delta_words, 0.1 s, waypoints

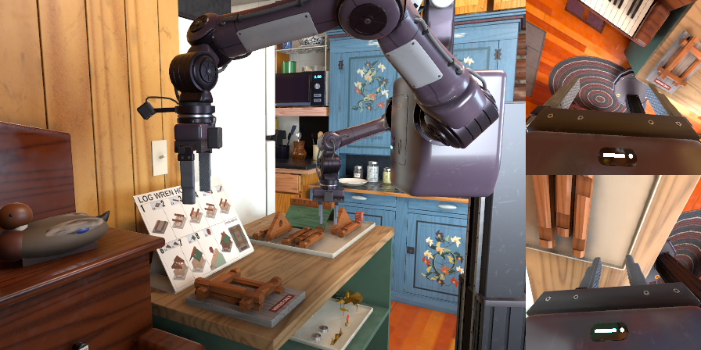R 232 385 1479, -1 100 0, 98 0 -19, 40. L -119 137 750, 0 100 0, 9 0 100, 110. Base. Camera 499, 0 14 99, 100 1 0

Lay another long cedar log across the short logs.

R right 44 down 6 away 90 cw 13 open 1 L near 1 tipaway 0 B500500500
